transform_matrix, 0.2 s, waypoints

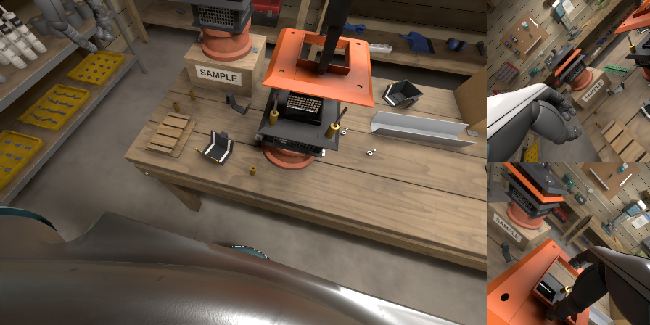R 533 -32 315, -2 0 -100, 100 0 -2, 85, tips 15 -1 125, 23 99 126, 7 98 125. L 440 378 321, 10 -1 -99, -99 9 -10, 21, tips 15 -29 125, 24 -65 126, 7 -65 125. Base. Camera 167 18 515, 45 13 -88, 27 -96 0
right matrix: 0.004 1.000 -0.020 0.533 1.000 -0.004 -0.002 -0.032 -0.002 -0.020 -1.000 0.315; gripper: 0.085; thumb: 0.015 -0.001 0.125; index: 0.023 0.099 0.126; middle: 0.007 0.098 0.125
left matrix: -0.089 -0.991 0.103 0.440 -0.996 0.089 -0.010 0.378 0.000 -0.103 -0.995 0.321; gripper: 0.021; thumb: 0.015 -0.029 0.125; index: 0.024 -0.065 0.126; middle: 0.007 -0.065 0.125
base: 0.000 0.000 0.000

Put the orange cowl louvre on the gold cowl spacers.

right matrix: 0.004 1.000 -0.020 0.532 1.000 -0.004 -0.002 -0.034 -0.002 -0.020 -1.000 0.286; gripper: 0.070; thumb: 0.016 0.032 0.124; index: 0.023 0.086 0.129; middle: 0.006 0.079 0.124
left matrix: -0.089 -0.991 0.100 0.440 -0.996 0.088 -0.009 0.378 0.000 -0.101 -0.995 0.321; gripper: 0.022; index: 0.023 -0.066 0.126
base: 0.001 0.000 0.000
